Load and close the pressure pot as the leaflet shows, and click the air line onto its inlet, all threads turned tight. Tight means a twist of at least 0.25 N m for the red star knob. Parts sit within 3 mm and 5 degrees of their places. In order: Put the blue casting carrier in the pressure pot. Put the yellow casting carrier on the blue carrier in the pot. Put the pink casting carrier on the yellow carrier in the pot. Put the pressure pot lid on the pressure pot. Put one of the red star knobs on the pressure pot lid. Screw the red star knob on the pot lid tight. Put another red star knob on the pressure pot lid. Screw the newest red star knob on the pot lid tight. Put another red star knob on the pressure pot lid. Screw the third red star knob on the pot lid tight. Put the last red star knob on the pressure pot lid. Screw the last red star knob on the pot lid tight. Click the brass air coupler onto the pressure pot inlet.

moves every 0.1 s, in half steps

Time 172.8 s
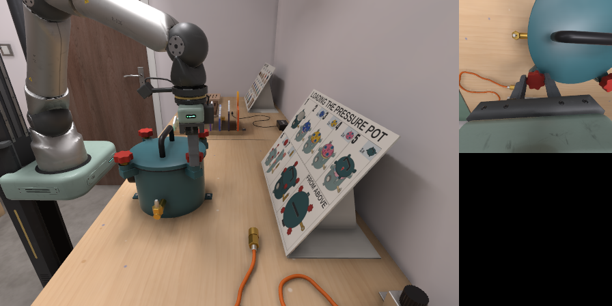C525 R480562370501600500499500600036e401479406

R498500498500614502500
R498500498500614502500
R498500498500614500500
R498500498500614500500
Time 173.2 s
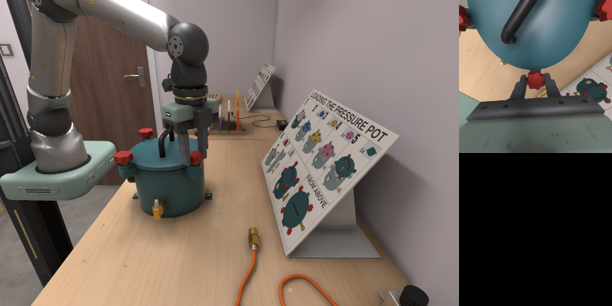C525 R480562370500600500576500564036e403479410

R498500498500614500500
R498500498500616502500
R498498498500616502500
R498498498500614502500
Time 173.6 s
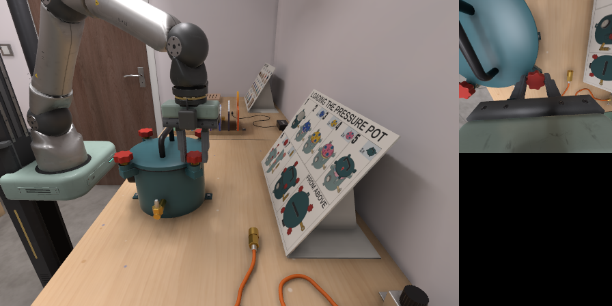C525 R480562370501600500598500481036e405479415

R498498498500614502500
R498498498500614502500
R498498498500616502500e511502514
R498498498500612502500
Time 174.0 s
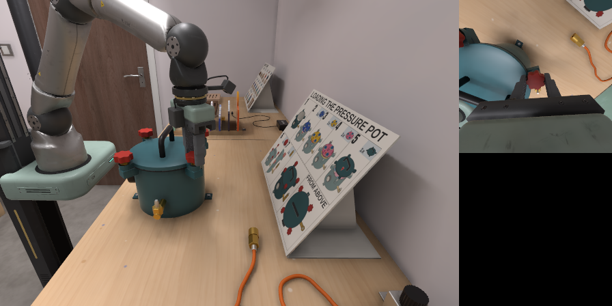C525 R481562370501600500547500412036e408480419

R498498498500590502500
R498498498500560502510
R498498498500510502500
R500500500500460500500
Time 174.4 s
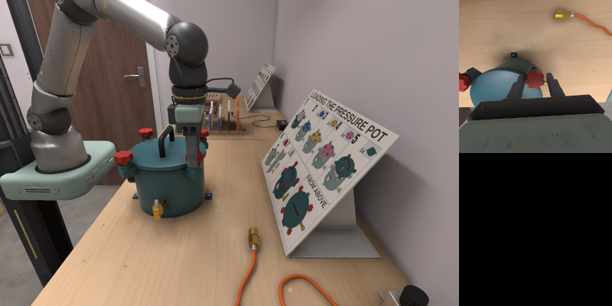C525 R480562370500600500506500400046e409480421

R500502500500420500500
R500500500500394500500
R500500500500386500500
R500500502500386500500
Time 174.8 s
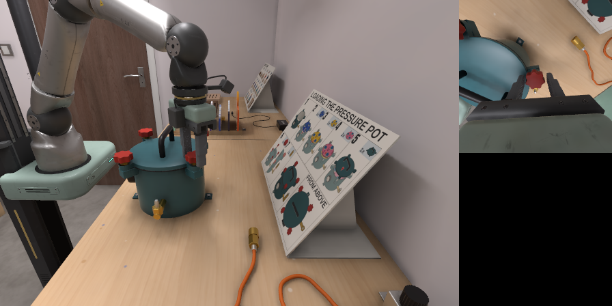C525 R480562370500600500572500430046e407479417

R500498500502386500500
R500498500502386500500
R500500500500386500500
R500500500500386500500
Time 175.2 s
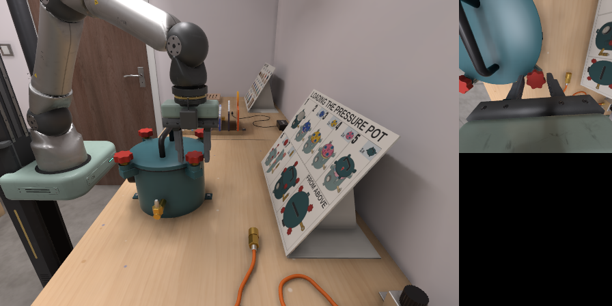C525 R480562370500600500599500512046e405479413

R500500500500386500500
R500502500500384500500
R500500500500386500500e487502475
R500500500500386500500
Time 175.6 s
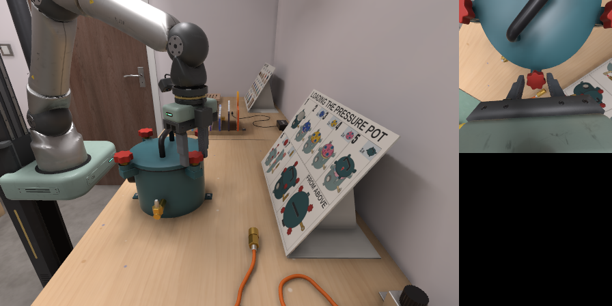C525 R480562370500600500562500578046e402479409

R500500500500386500500
R500500502500386500500
R500500500500386500500
R500500498502386500500
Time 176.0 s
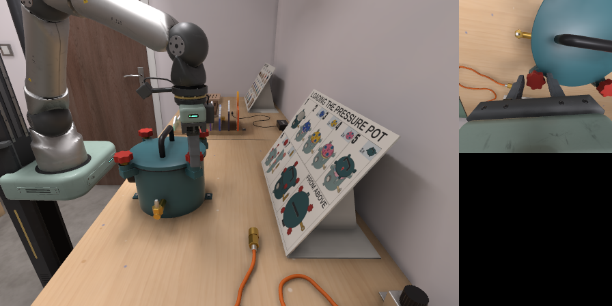C525 R480562370500600500469500595046e400480404

R500500500500384500500
R500500500500386500500
R500500500500386500500
R500502498500390500500
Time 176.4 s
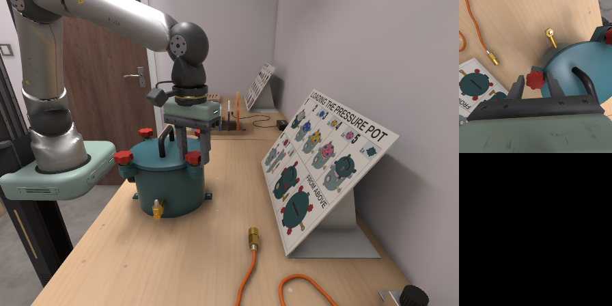C525 R480562370500600500406500535046e398481400

R500500500500410500500
R500500502500436500500e491506480
R500500500500466500500
hold
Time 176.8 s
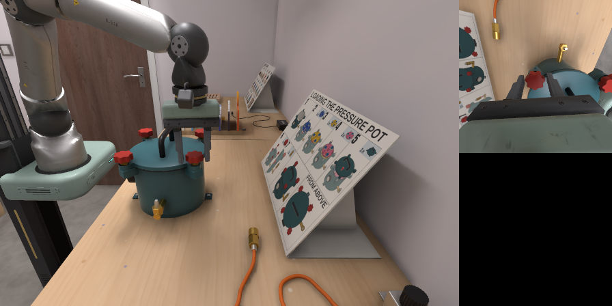C525 R480562370500600500401500485046e396482396

hold
hold
R500500500500500500483
hold
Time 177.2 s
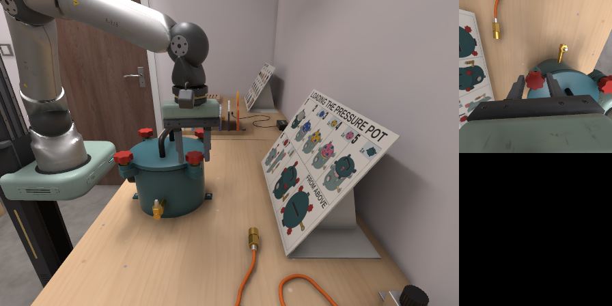C525 R481562370500600500401500484037e396482396

hold
hold
R498500500500504500500
R498500500500524500500
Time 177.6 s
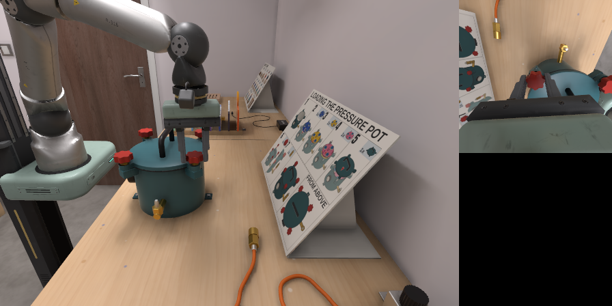C525 R480562370500600500401500485037e396482396

R498500500500548500500
R498500500500574500500
R498500500500596500500
R500500500500604500500
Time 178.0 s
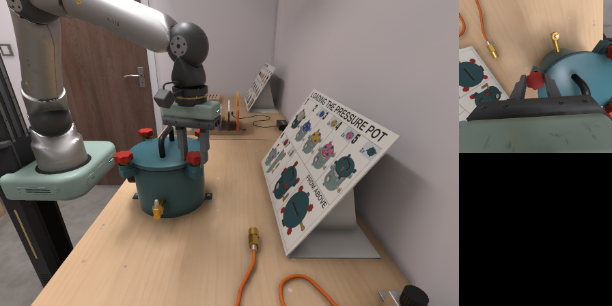C525 R480562370500600500408500539037e398481399

R500500500500606500500
R500500500500606500500
R500500500500606500500
R500500500500606500500
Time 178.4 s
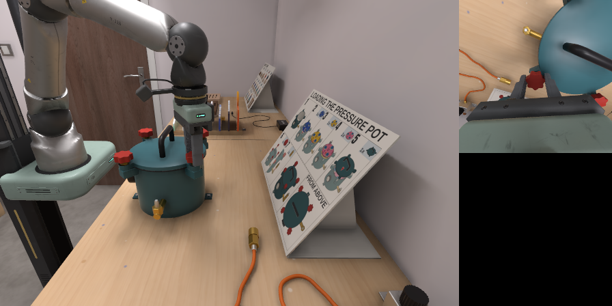C525 R480562370500600500456500590037e400480404

R500500500500604500500
R502500498500604500500
R502500498500606500500
R502500498500606500500
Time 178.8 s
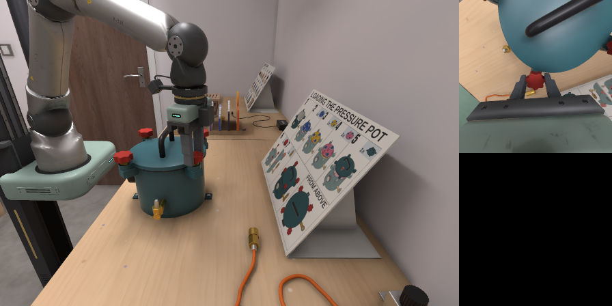C525 R480562370500600500535500594037e402479409

R500500498500606500500
R500500498500606500500
R500500496500606500500e508502510
R500500496500606500500
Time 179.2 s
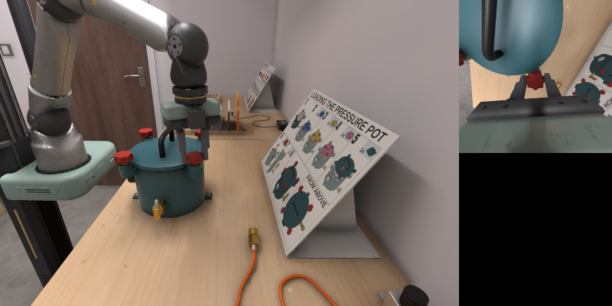C525 R480562371500600500596500528037e404479412

R500500496500606500500
R500500496500604500500
R498500496500604500500
R498500496500606502500
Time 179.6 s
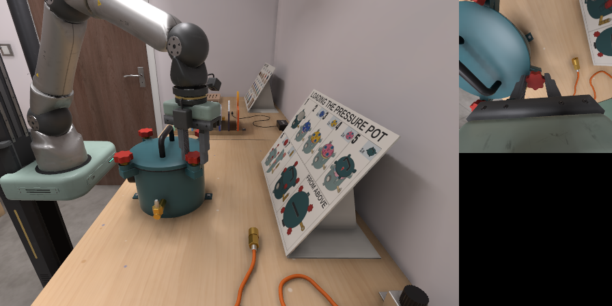C525 R481562371501600500586500450037e406479416

R498500496500604502500
R498498496500588502500
R496498496500572502500
R496498496500558502500
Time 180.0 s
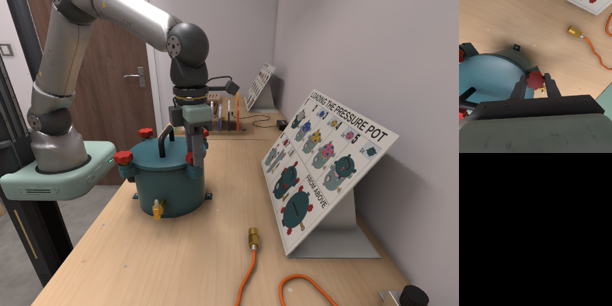C525 R481562370501600500541500409037e408480420

R496498498500546502500
R498498498500536500500
R500498498500526500500
R500500498500516500500
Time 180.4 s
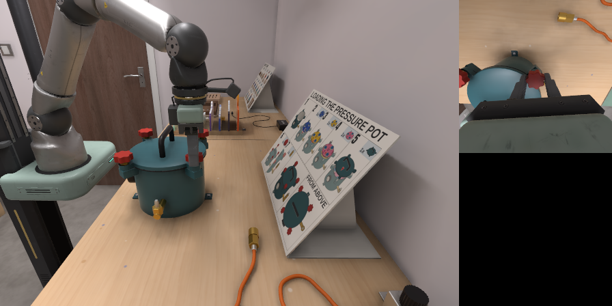C525 R480562370500600500509500400036e409480421

hold
hold
R502500498500514500500
R502500498500528500500
